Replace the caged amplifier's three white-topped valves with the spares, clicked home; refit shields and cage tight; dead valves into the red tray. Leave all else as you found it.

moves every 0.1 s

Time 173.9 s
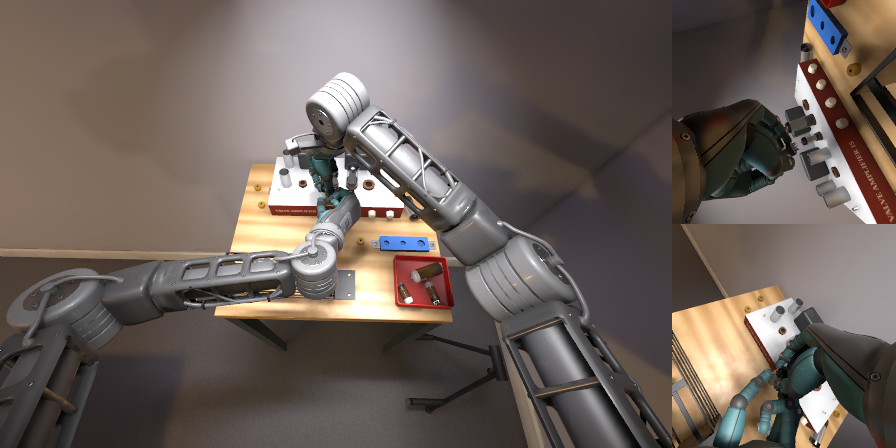C559 R495619342515593468460536585013t515533624i524561625m505560625r490540558e563589280 L497623339460537584410502456018t515470624i523437625m506437625r490457556e406600271 E501559

Rm501496498
Rr500501499 Lm500497500r500501502
Li500499500r500502506
L501499498t500501500i500499500r500502508
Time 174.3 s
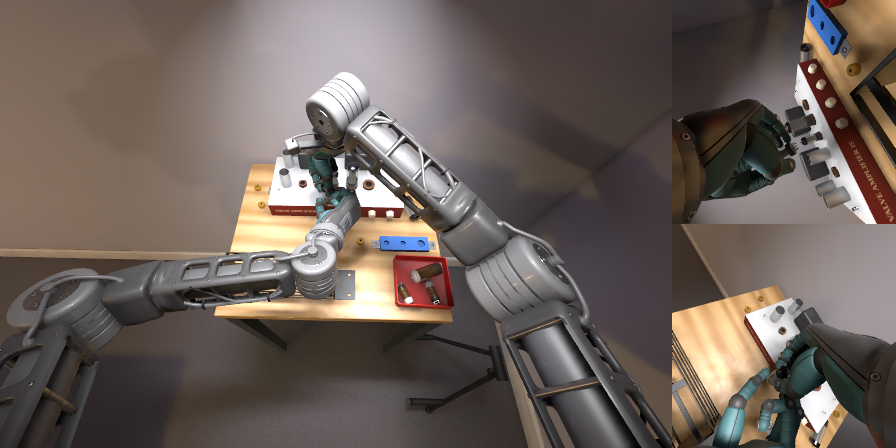C559 R495619342515593468460536585013t515533624i524561626m507561625r490542556e563589280 L497623339460537583410502456025t515473624i523433625m507433625r490458558e406600271 E501559

Ri498492497m499495498r499501499 L505494487r500502506
L508488475r500501504
L500481467i500499500r500500503
Rt502513496i498491497m500494498 L485476467e482490496
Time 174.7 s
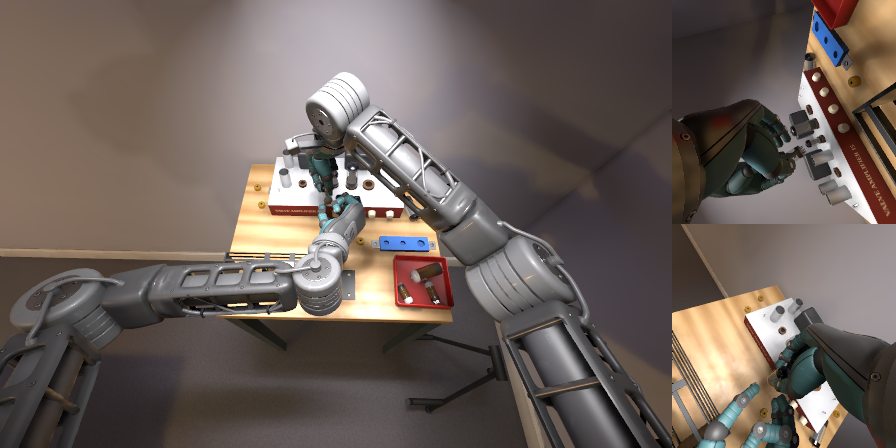C559 R495619342516593468460536585013t515533624i524561625m506561625r489543555e563589280 L498618331460538584410502456026t515474624i523432625m507432625r490460565e406600271 E501559

Rt502515496 L466476481501499498500
L454481498502498496500
L450487513503497494500
R499500502 L452491523504496492500
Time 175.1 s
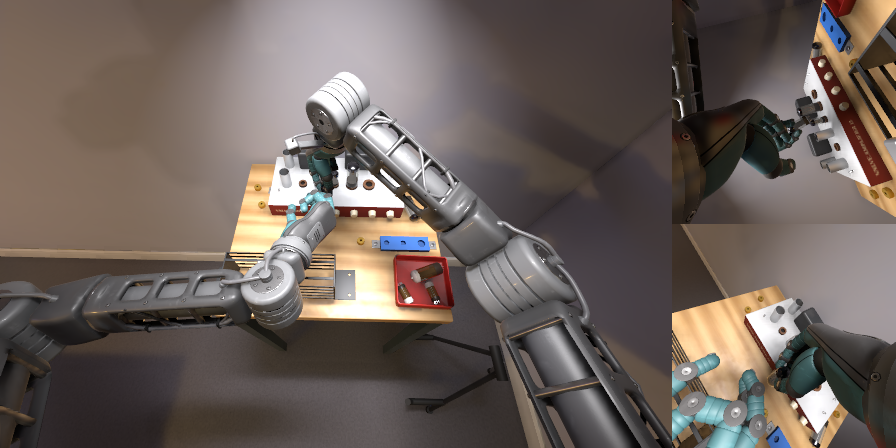C559 R495619342515593468460536585013t515533624i524561625m506560625r489543555e563589280 L484611327460538584411506455027t514474624i523432625m507432625r490460566e390595263 E501559

R493504512504499502500t502513496i498492497m500495498 L455496532505495490500
R484507524510499505500t502511496 L458500537505495490500e476494479
R477510534516499508500i499493498m500496499 L461503540505495491500e482495484
R473511540521498511500t502512496i499492498m500496498 L463504541505496491500e489499488
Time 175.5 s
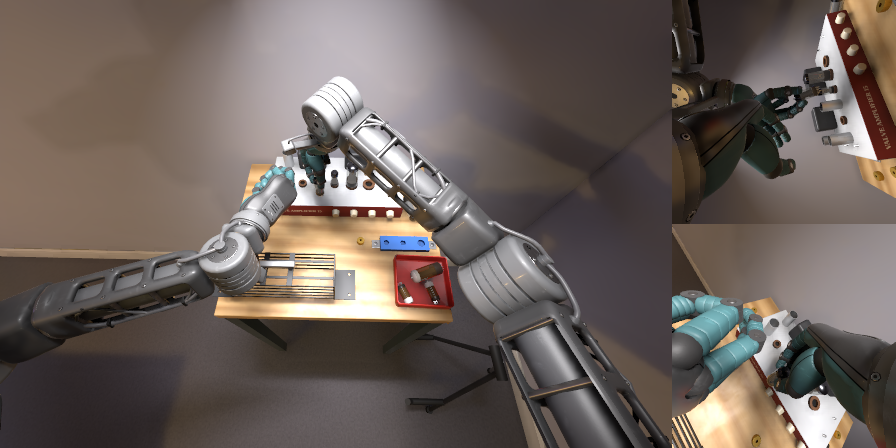C559 R489621351509598480458522588013t515533624i524562625m506560625r489543555e559590280 L463609343460537583417523449027t514474624i523432625m507432625r490460566e379592254 E501559

R474516541524497513500t502516495i499490497m500494498 L466507543505496491500e495504492
R477521537525497513500t502519493i498488496m500492496 L468509544505496491500e500506497
R485526525520498510500 L472513544505496490500e505509501
R492527512513499507500i497487496m500491497 L474515543505496490500
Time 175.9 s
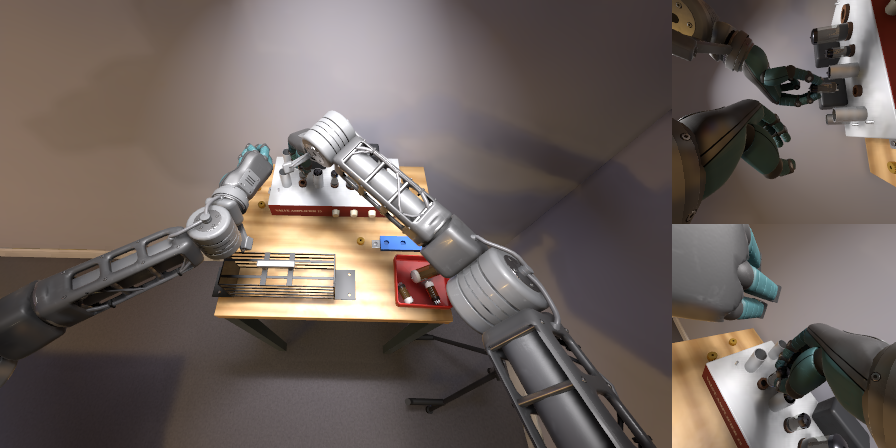C559 R479630367493599511454487588012t515534624i524561625m506560625r489543555e558597277 L450613361460537584425538447027t514474624i523432625m507432625r490460566e379595252 E501559

R497518504m500492497 L480518534504496492500
R500507501t501513496i498491497m500495498 L488518523503497493500
R500500500501500501500t501512496 L495511512
R500500500t501511497i499492497m500496498 L498504504
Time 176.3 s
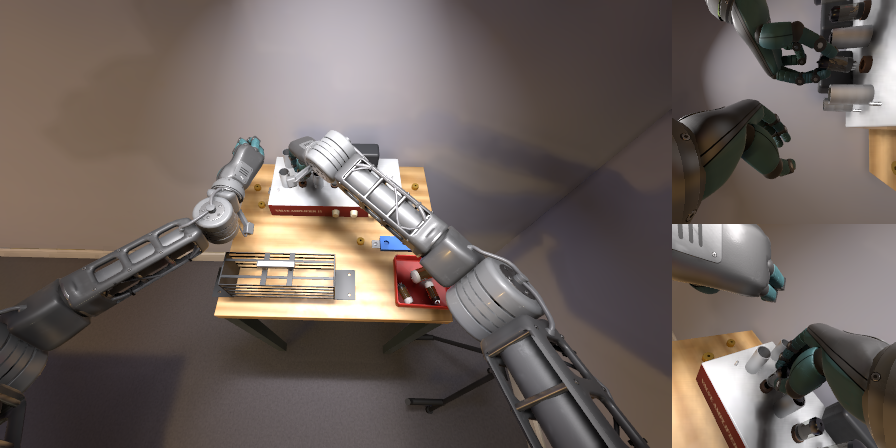C559 R478635368490598517454480587013t515533624i524561626m506560625r489543555e559601276 L444620372460538583431547445027t514474624i523432625m507432625r490460566e382600254 E501559

Rt501510497m500496499 L500500500501500500500
hold
Rt502511497i498493498
hold
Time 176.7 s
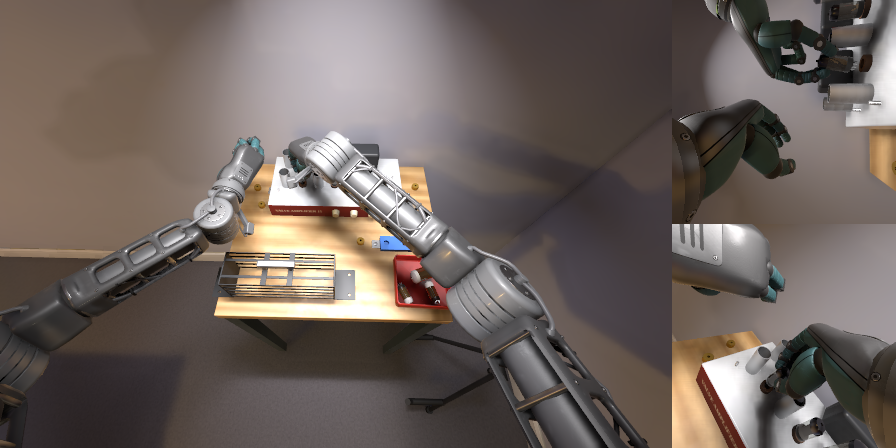C559 R478635368490598517454480587013t515532624i524561625m506560625r489543555e559601276 L444620372460537584431548446027t514474624i523432625m507432625r490460566e383601254 E501559

R500501500
R501503500503500501500
R501505499505500503500
R501506498t501510497i499493498m500497499
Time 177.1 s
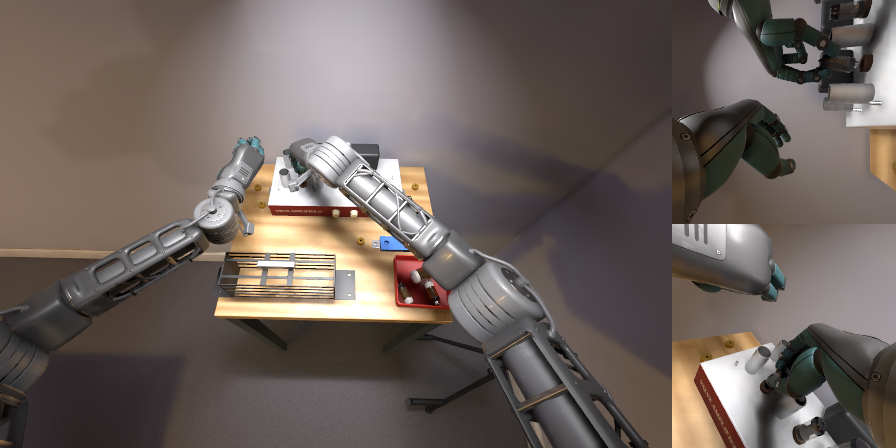C559 R478636368488597521455476586013t515532624i524561626m506560625r489543555e561603275 L444620372460537584431548446027t514474624i523432625m507432625r490460566e383601254 E501559

R501506499e505502499
R501503499
R502502498
R501501497498500499500
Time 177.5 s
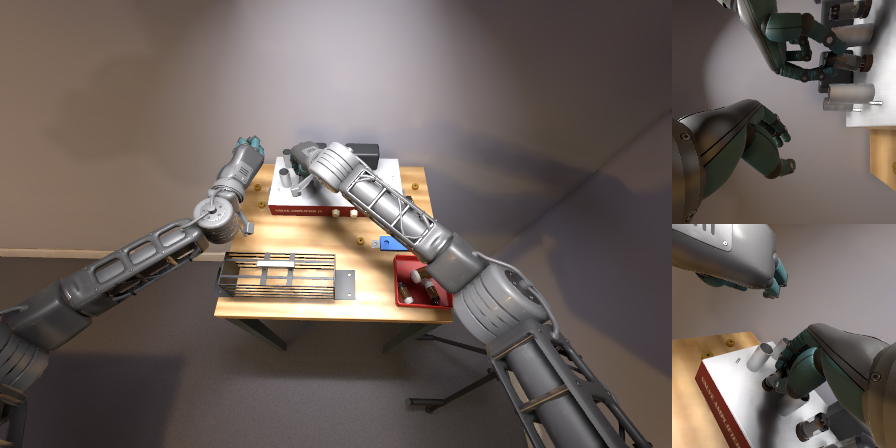C559 R479637368487597521455475586013t515533624i524561626m506560625r489543555e562603275 L444620372460537584431548446027t514474624i523432625m507432625r490460566e383601254 E501559

R500501499496500498500
R498500503493500497500
R497500505491500495500
R496500507490500494500e475475507
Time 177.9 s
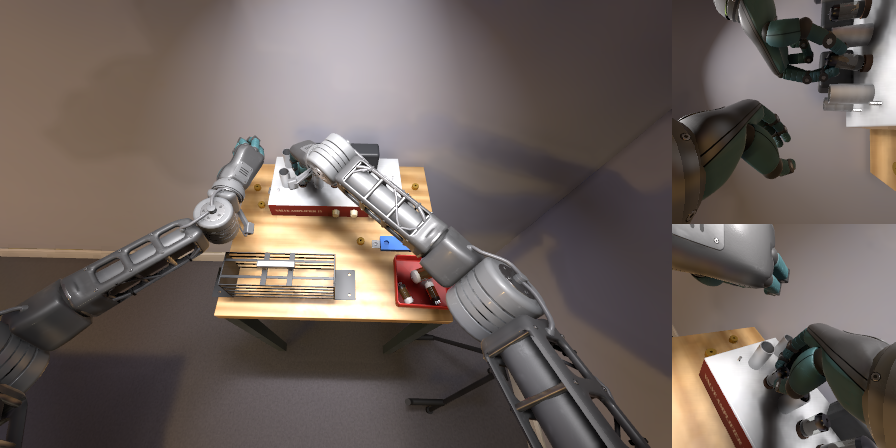C559 R478637368491599513454485588013t515533624i524561626m506560625r489543555e557599276 L444620372460537584431548446027t514474624i523432625m507432625r490460566e383601254 E501559

R496501507490500495500e475472506
R498501504494500497500e484480505
R500501501e496490503
hold
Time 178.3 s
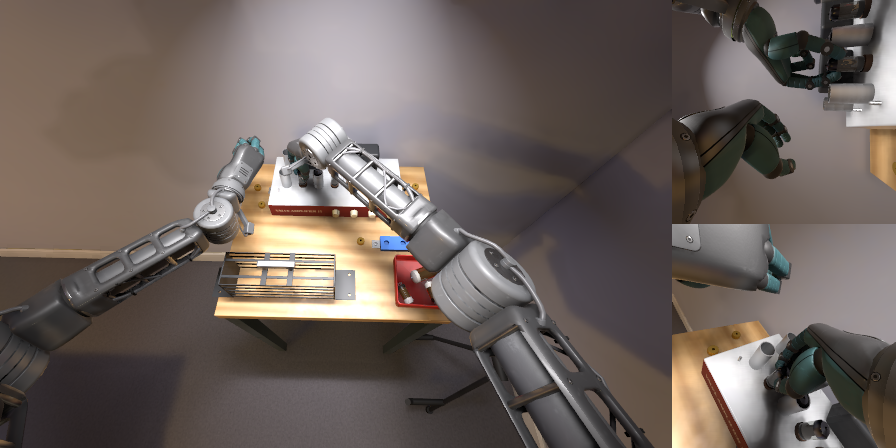C559 R477638370496600503453495588013t515533624i524561626m506561626r489543555e551591279 L444620372460537584431548446027t514474624i523432625m507432625r490460566e383601254 E501559

hold
hold
R499502500t502512497i498492498m500495498r500500501
R500504500t503520493i497488496m499491496
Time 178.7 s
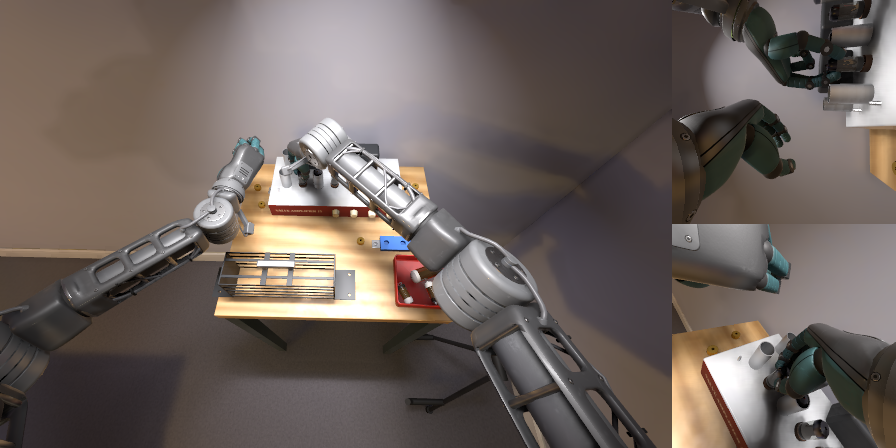C559 R477638370496600504453495588013t515533624i524561626m507560625r489543556e551591279 L444620372460537584431548446027t514474624i523432625m507432625r490460566e383601254 E501559

R500506500t503525491i497486495m499489495e500498501
R500509500t504528489i497484494m499489495e501497501
R501511500t504531486i497483493m500488494e500498501
R501513499t505534484i497482492m500487493
